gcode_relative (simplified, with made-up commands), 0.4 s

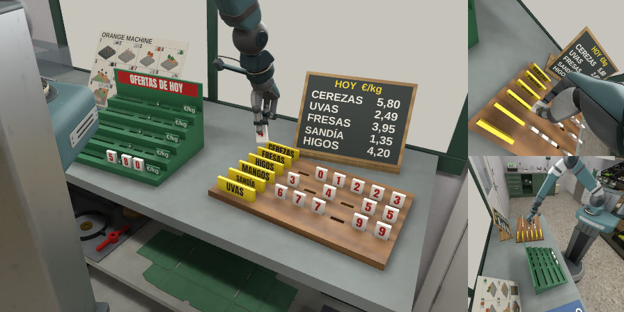R 392 -405 177, -27 7 -96, 77 -59 -26, 0, tips 15 36 124, 16 56 126, 7 44 67. Base. Camera -441 -326 567, 87 -1 -49, 0 -100 2

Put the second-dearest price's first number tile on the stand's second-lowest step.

G91 G1 X26.6 Y105.9 Z28.0 A-0.2 B-6.6 C0.1 S0.2
